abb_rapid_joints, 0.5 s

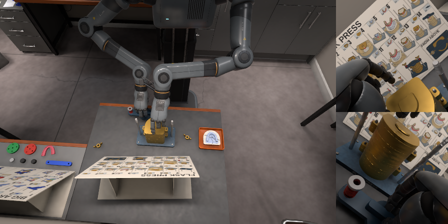R joints 2 59 -57 123 -9 -62 84, 421 -198 45, 2 0 -100, 99 -12 2, 8, tips 17 33 123, 24 58 124, 6 57 124, -14 43 56. L joints 53 15 -70 93 18 -83 78, 545 -122 170, 0 0 -100, -99 10 0, 53, tips 17 -1 124, 28 -96 126, 6 -44 75, -13 -40 67. Torso joints 805. Base. Camera 931 -73 926, -50 0 -86, 0 100 0
T_ROB_R: MoveAbsJ [1.8,58.7,-56.5,122.7,-8.9,-62.2,84.1], vmax, fine, tool0;
T_ROB_R: g_MoveTo 8.2;
T_ROB_R: Set_thumb [16.8,32.9,123.0];
T_ROB_R: Set_index [24.5,57.8,124.1];
T_ROB_R: Set_middle [5.6,57.4,124.5];
T_ROB_R: Set_ring [-13.5,42.7,56.3];
T_ROB_L: MoveAbsJ [52.6,15.1,-70.2,92.9,17.6,-83.0,77.8], vmax, fine, tool0;
T_ROB_L: g_MoveTo 52.7;
T_ROB_L: Set_thumb [16.6,-0.5,123.8];
T_ROB_L: Set_index [28.0,-95.6,125.7];
T_ROB_L: Set_middle [5.6,-43.8,75.0];
T_ROB_L: Set_ring [-13.1,-40.2,66.5];
Set_torso [805.3];
Set_base [0.0,0.0,0.0];

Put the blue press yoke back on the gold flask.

T_ROB_R: MoveAbsJ [6.9,64.6,-50.2,136.7,4.0,-73.4,79.8], vmax, fine, tool0;
T_ROB_R: g_MoveTo 0.0;
T_ROB_R: Set_thumb [19.9,57.7,113.2];
T_ROB_R: Set_index [23.6,45.6,119.3];
T_ROB_R: Set_middle [5.6,44.5,117.6];
T_ROB_R: Set_ring [-13.4,42.8,56.4];
T_ROB_L: MoveAbsJ [48.8,30.3,-68.9,104.4,22.2,-72.3,65.2], vmax, fine, tool0;
T_ROB_L: g_MoveTo 23.8;
T_ROB_L: Set_thumb [16.7,-20.9,124.0];
T_ROB_L: Set_index [26.2,-74.8,125.1];
T_ROB_L: Set_middle [5.6,-43.4,75.3];
T_ROB_L: Set_ring [-13.0,-40.2,66.4];
Set_torso [806.2];
